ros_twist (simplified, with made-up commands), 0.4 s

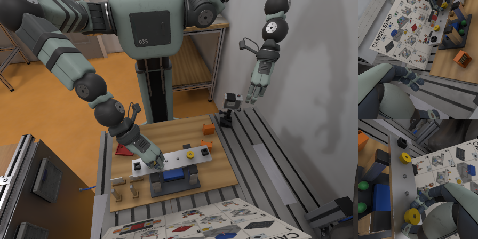R 565 -68 134, -1 0 -100, 68 73 -1, 25, tips 13 21 104, 20 58 105, 5 58 105, -9 34 50. L 436 293 225, 0 1 -100, -86 52 0, 44, tips 13 -11 104, 20 -68 105, 5 -68 105, -8 -34 55. Base. Camera 844 -40 635, -65 13 -75, 20 98 0

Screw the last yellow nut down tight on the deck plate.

right_twist: {linear: {x: 0.003, y: -0.001, z: 0.003}, angular: {x: 0.03, y: -0.01, z: 1.97}}
right_gripper: {position: 0.027}
right_thumb: {thumb_x: 0.000, thumb_y: 0.000, thumb_z: 0.000}
right_index: {index_x: 0.000, index_y: 0.000, index_z: 0.000}
right_middle: {middle_x: 0.000, middle_y: 0.000, middle_z: 0.000}
right_ring: {ring_x: 0.000, ring_y: 0.000, ring_z: 0.009}
left_twist: {linear: {x: 0.000, y: 0.000, z: 0.000}, angular: {x: 0.00, y: 0.00, z: 0.00}}
left_gripper: {position: 0.045}
left_thumb: {thumb_x: 0.000, thumb_y: 0.000, thumb_z: 0.000}
left_index: {index_x: 0.000, index_y: 0.000, index_z: 0.000}
left_middle: {middle_x: 0.000, middle_y: 0.000, middle_z: 0.000}
left_ring: {ring_x: 0.000, ring_y: 0.000, ring_z: 0.000}
cmd_vel: {linear: {x: 0.000, y: 0.000}, angular: {z: 0.000}}
